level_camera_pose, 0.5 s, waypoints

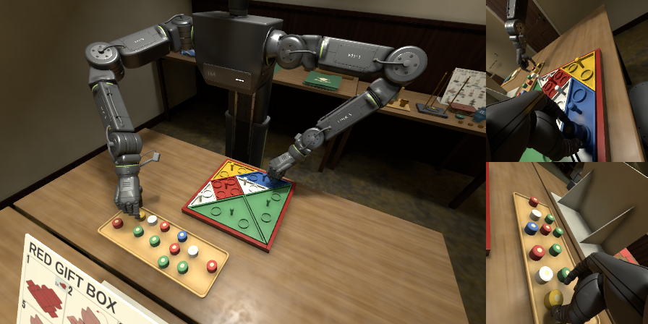R -278 547 416, 0 100 0, 21 0 -98, 22, tips 12 16 105, 13 63 106, 5 37 63, -8 34 55, -18 32 50. L 158 544 590, 0 100 0, 98 0 20, 12, tips 12 -22 104, 12 -57 105, 5 -37 53, -9 -36 47, -18 -35 42. Base. Camera 594, 4 63 78, 100 -7 0
R431637354500600500521500402022t500500500i500500500m500500500r500500500l500500500 L539636398500600500598500520012t500500500i500500500m500500500r500500500l500500500 B500500500

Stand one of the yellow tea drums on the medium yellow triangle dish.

R430642354500600500521500402013t500506500i500493500l500500499 L540639398500600500598500520000t501489497i502511497m500500501
